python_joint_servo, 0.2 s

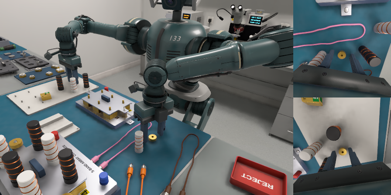R joints 107 71 -102 118 -83 92 -134, 386 -311 30, -1 0 -100, 0 -100 0, 38. L joints 121 45 -123 110 -73 74 131, 429 206 21, 0 0 -100, -96 27 0, 50. Torso joints 272. Base. Camera 823 506 430, -67 -56 -49, -65 76 3
right.servo_j([1.867, 1.234, -1.773, 2.058, -1.446, 1.600, -2.331])
right.gripper.move(0.038)
left.servo_j([2.115, 0.791, -2.152, 1.928, -1.268, 1.284, 2.279])
left.gripper.move(0.050)
torso.move(0.272)
base.move(0.000, 0.000, 0.000)

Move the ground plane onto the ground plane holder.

right.servo_j([1.918, 1.164, -1.715, 2.037, -1.366, 1.672, -2.273])
right.gripper.move(0.054)
left.servo_j([2.136, 0.806, -2.084, 1.929, -1.233, 1.363, 1.962])
